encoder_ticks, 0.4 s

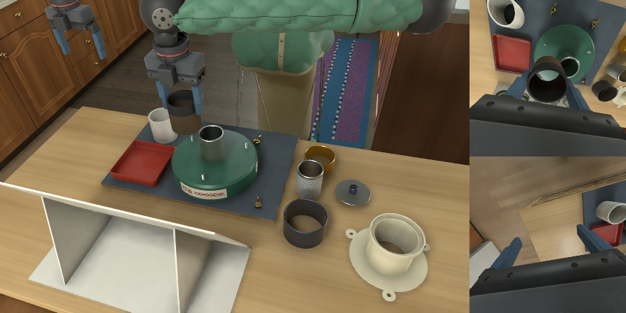R joints 124 66 -105 114 -71 99 -133, 653 -387 224, 0 0 -100, 0 100 0, 110. L joints 109 24 -94 90 -73 94 -114, 798 -19 211, 0 0 -100, 0 100 0, 68. Torso joints 514. Camera 1367 336 663, -67 -29 -68, -34 94 -6
3462,2800,848,3343,1236,3174,539,110,3290,2316,983,3068,1219,3115,752,68,514

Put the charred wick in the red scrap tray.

3462,2799,848,3345,1235,3174,542,110,3269,2216,973,2989,1208,3091,769,58,516
